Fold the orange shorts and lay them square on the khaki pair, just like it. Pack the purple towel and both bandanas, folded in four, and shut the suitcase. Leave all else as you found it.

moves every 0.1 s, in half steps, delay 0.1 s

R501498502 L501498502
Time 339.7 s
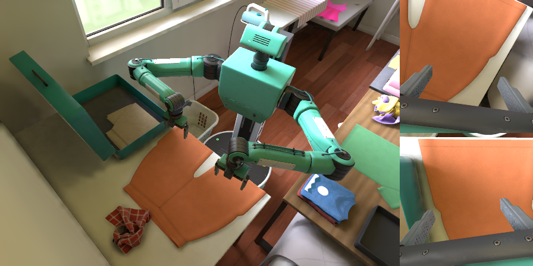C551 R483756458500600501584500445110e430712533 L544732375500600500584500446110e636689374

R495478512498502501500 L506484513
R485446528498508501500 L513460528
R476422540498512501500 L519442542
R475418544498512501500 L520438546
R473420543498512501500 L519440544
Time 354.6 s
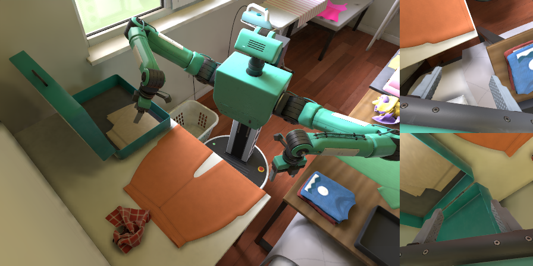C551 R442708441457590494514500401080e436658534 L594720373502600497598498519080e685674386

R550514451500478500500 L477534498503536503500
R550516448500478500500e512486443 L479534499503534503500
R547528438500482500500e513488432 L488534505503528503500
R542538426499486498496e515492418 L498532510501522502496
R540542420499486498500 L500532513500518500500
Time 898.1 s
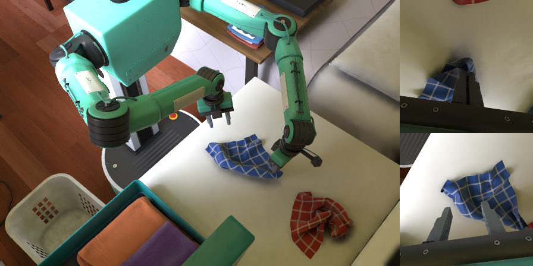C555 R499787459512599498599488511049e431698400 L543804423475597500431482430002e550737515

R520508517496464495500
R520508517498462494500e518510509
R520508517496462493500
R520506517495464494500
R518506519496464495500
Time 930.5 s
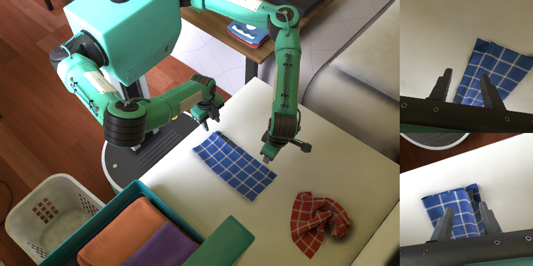C555 R490803470509600503579491561042e437703403 L540802437491598515442507419047e554731520

R463492466508532509500 L492482538497470503500
R463492466508532509500e451496476 L494482539497470503500e523488546
R463490466508530509500e451496479 L492482540496468501497
R465490467506530508500 L492482540496468501500
R465490467506532508500 L491482539497468503500
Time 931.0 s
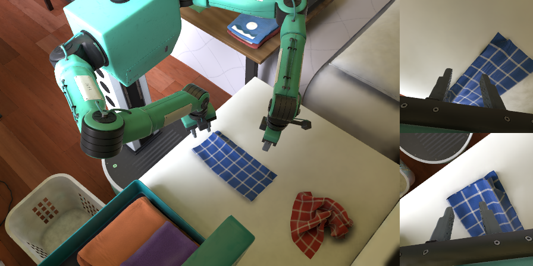C555 R481801460502600509593495536042e424702395 L539798447486599508468503405044e561728533

R465492467506532510500 L492482538497470503500
R466492469508532509500 L490484537497470503500
R478496480508532504500 L476494536498468501500
R491502495507532499500 L459504532499466498500
R497506503506534498500 L448510528499466498500e505498519
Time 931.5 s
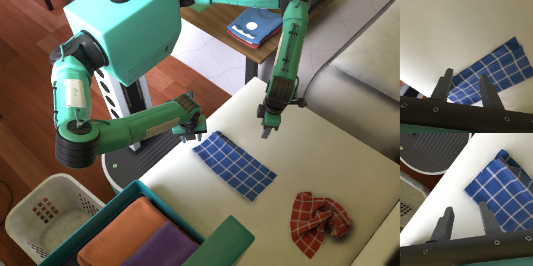C555 R473799452500599515600499507042e410703390 L535795457483599500496500400044e566726546

R498508504507534496500 L446510529499466498500e503492513
R497506503507534496500e482508494 L449510530499468498500
R497506503507532496500 L448510528499468498500
R500506503507532496500 L448510528499466498500
R498508501507534496500 L449512530502466499500
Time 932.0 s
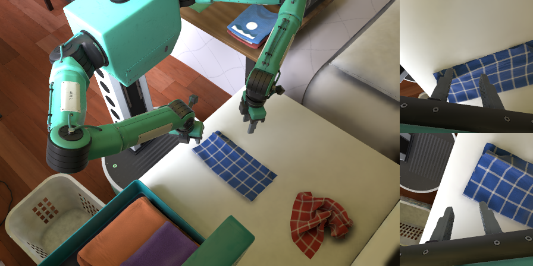C555 R472801453508598521597497476042e405705388 L522797464486599494526498404044e567725550

R498506501507534496500 L449510530500466497500
R497506503507534496500 L448510528499466498500
R497506503507534496500e483510496 L446510529499466498500
R500508503506532495500 L448512528499468498500
R504516507506526495500 L446524519499472498500
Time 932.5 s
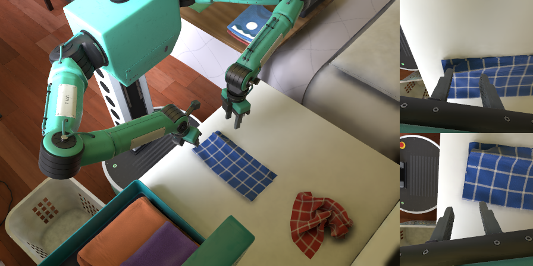C555 R472804453517596523585497448042e399709386 L509801471490599490555497416044e567726550

R507528512503522495500 L445538509499478498500
R509534514502520496500 L446546504499480498500
R509532514502518496500 L449544504497482500500
R506520510502512496500 L467526504497488500500
Re504504499
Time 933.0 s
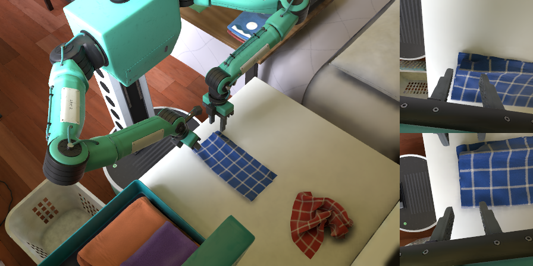C555 R474811455526594522572496431042e401716385 L495810474494599487571495430044e564733541

L497498503
hold
hold
hold
L501500502
Le499496498
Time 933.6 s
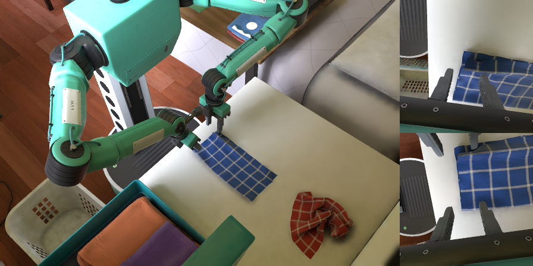C555 R474812455528594522571495429042e402716385 L493812474494599486572494431044e564735540

hold
hold
hold
R500520506 L500522497501500502500
R501542510498500501500 L500544494
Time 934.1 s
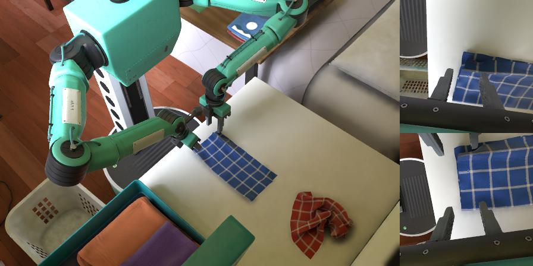C555 R474812455528594522571495429042e402716385 L494812474494599486572494431044e564734540

R502544509 L500546494
R501532504 L502534499
R498528501 L500528503
R497526503e508516501 L497524503
L498516501
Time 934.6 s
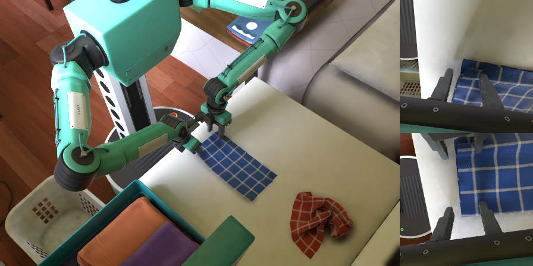C555 R475821456527594521571495430042e405724386 L494822473494599487572495431044e563740539

R500504503
hold
R498500501500500500496 L501502502499500498495
hold
hold
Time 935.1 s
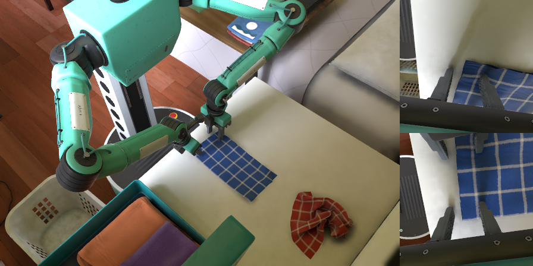C555 R474824457527594521571495430039e406725386 L494824473494599487572495431044e563742539

R500498500
R500498500500500500495 L503502500500500500494
hold
hold
R500498503500500500495 L500500500499500498495
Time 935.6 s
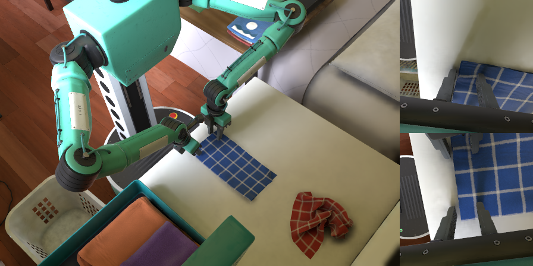C555 R474823456527594521571495430033e406725386 L494824473493599487572496431033e563742539

hold
hold
hold
R498500501499500498495 L501500502500500500492
hold
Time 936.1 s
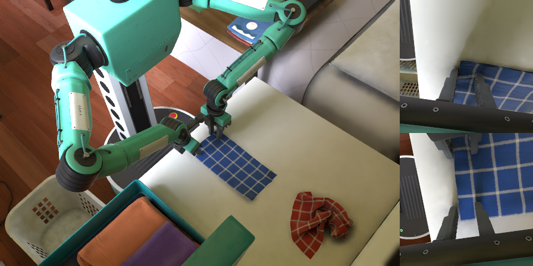C555 R475823457527594521571496430028e406725386 L494824473494599487572495431028e563742539

L500502503500500500503
hold
R498498501500500500492 L500500503500498500492
hold
R498500501500500500503
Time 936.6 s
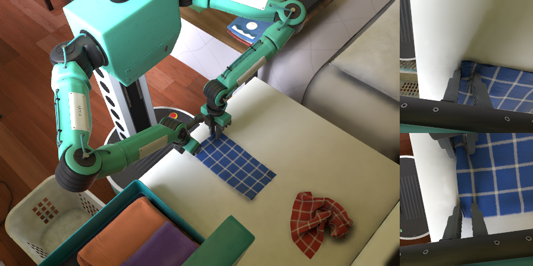C555 R474823457528594521571495429015e405725386 L494824473494599486572495431016e563742539

hold
R500498503500500500492 L498502501500500500496
hold
hold
R500500500
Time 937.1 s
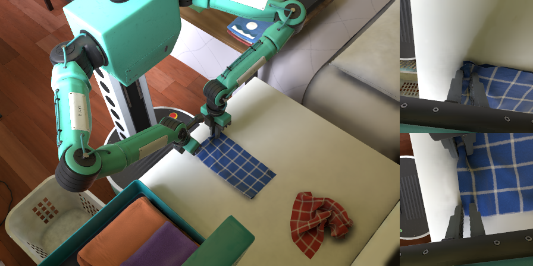C555 R474823457528594521571495429011e405725386 L494824473494599486573495431013e563742539

R500500500500500500497 L500502503500500500495
hold
hold
hold
R498502501498502501497
hold
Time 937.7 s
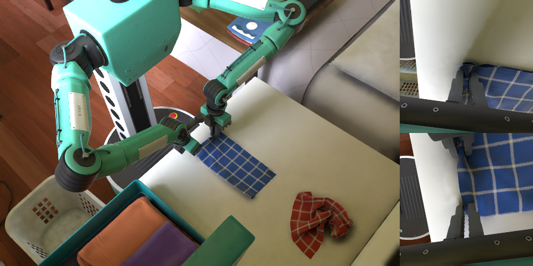C555 R475823457528594521571495429006e405725386 L494824473494599486572495431011e563742539

hold
hold
hold
R498502501500500500508
hold
R498502501500500500506
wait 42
R500502503501500502490 L500502503502500499495
hold
L500502503500500500495
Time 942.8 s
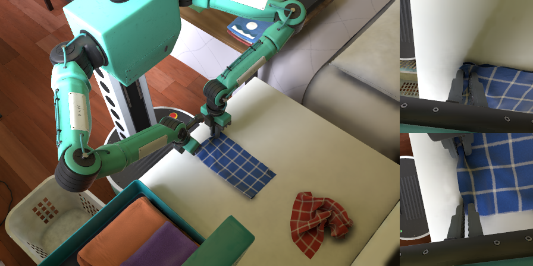C555 R475823456528594521570495429005e405725386 L494824473494599486572495431009e563742539

L500502503501500502495
R497504503498500501500
L501502502500500500500
hold
hold
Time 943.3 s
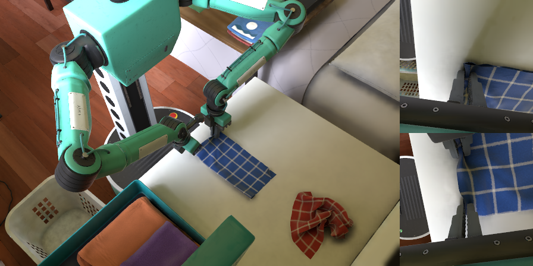C555 R475823456528594521570495429004e405725386 L494824473494599486572495431008e563742539

R505482496500500500500 L505478496499500498500
R511460488499500498500 L511456491497500497500e504464499
R514448486496502498500 L514442488496500495500
R514442486496502498500e495452504 L514438488496500495500
R515432480497500497500e485444504 L514430483496498495500
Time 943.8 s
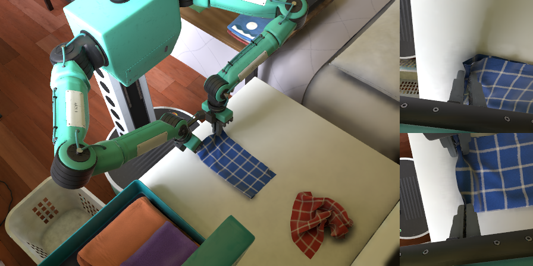C555 R477815454529594519570493429002e404720386 L496815471496599485572492431008e563736539

R516424476497498497500 L515424477497496497500
R517418473496498495500 L513418476497496497500
R517418473 L515418474496498495500
R517418473497500497500e472454508 L515420474496498495500
R518420475496498495500e472456508 L515420474497496497500
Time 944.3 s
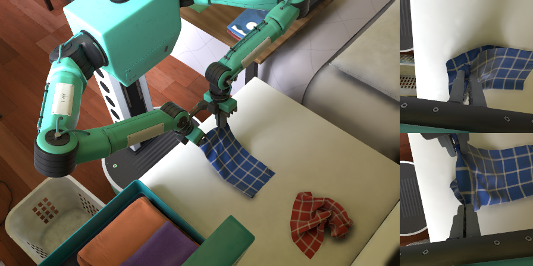C555 R481795447531593517570489430002e397706387 L500795464500598482574488434008e564724540

R518418475496498495500e472462508 L515418477497496497500
R517420473496500498500e478468508 L515418477496496495500
R517418473496500498500e478470508 L515418474496496495500
R517418473496498495500e478474508 L513418476497496497500
R512416474497492497500 L508416478499492498500
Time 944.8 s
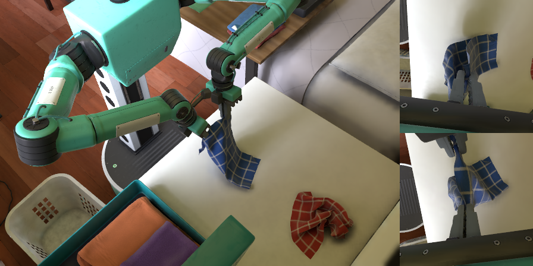C555 R486773440534593515571485431002e390696389 L504773457503598479576484437008e562712539

R509412474499488498500 L499414480499488498500
R507410474500486500500 L493412480499486498500e479446484
R505410472500486500500 L493410480500486500500
R504410473500486500500e488482507 L495410481500486500500
R505412475500486500500 L495410481500486500500
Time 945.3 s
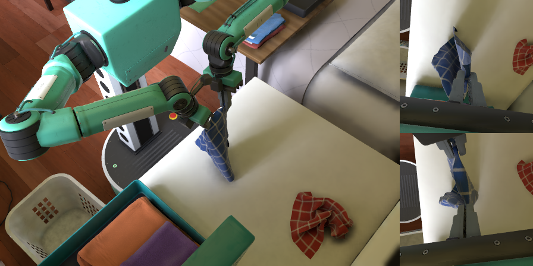C555 R488750432533593518577484439002e384691390 L504751451506598479582483446008e558699536

R507410474497486500500 L495410481499486498500
R505416475498486501500 L496416483500488500500
R503446485 L497446490500492500500
R500480497500496500500
hold
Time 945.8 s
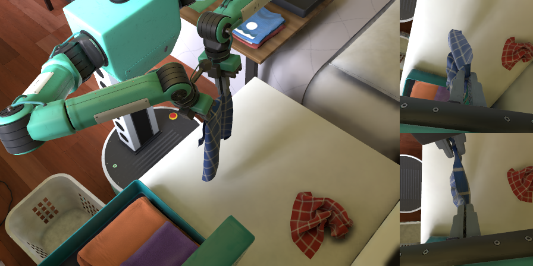C555 R489732426531593521583485447002e382687392 L503732447508598480587483454008e552689533

hold
hold
hold
hold
R501500504 L501500504
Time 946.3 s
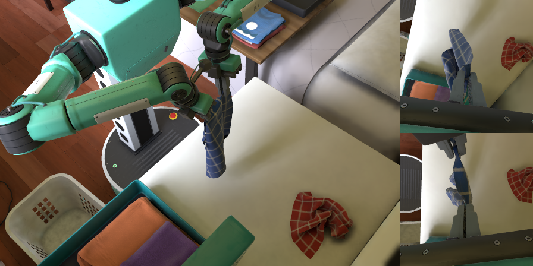C555 R489732426531593521584484447002e382687392 L503732447508598480587483454008e552689533

hold
hold
L498498504
hold
hold
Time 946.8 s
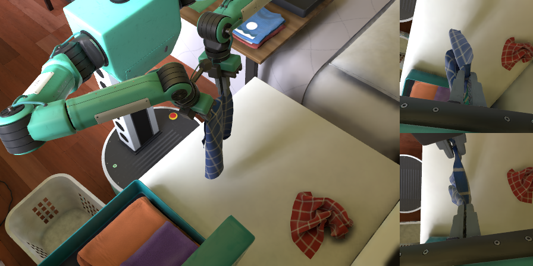C555 R489732426531593521584484447002e383687392 L503732447508598480587483454008e552689533

hold
hold
hold
hold
hold
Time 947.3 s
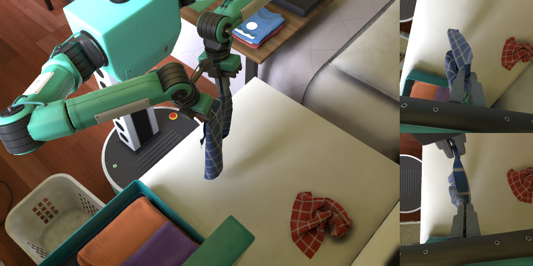C555 R489732426531593521584484447002e383687392 L503732447508598480587483454008e552689533

hold
hold
hold
hold
hold
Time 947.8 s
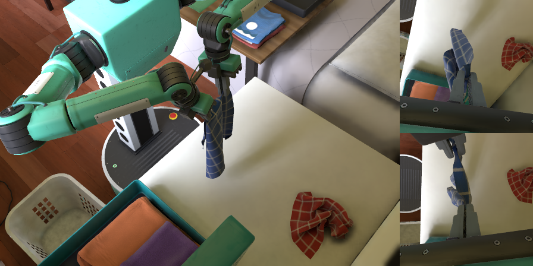C555 R489732426531593521584484447002e383687392 L503732447508598480587483454008e552689533

hold
hold
hold
hold
hold
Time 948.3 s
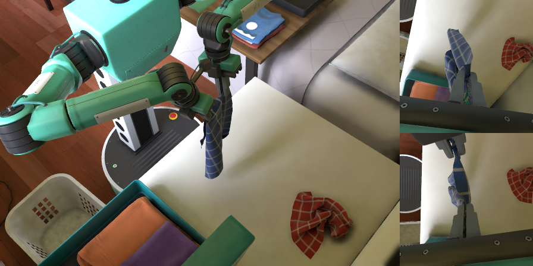C555 R489732426531593521584484447002e383687392 L503732447508598480587483454008e552689533

hold
hold
hold
hold
hold
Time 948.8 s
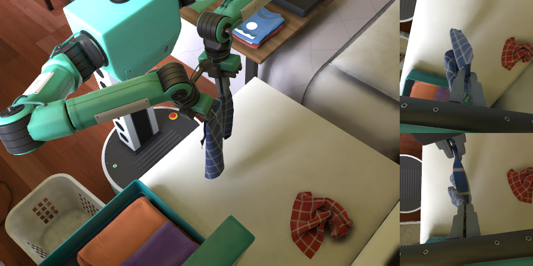C555 R489732426531593521584484447002e383687392 L503732447508598480587483454008e552689533

hold
hold
hold
hold
hold
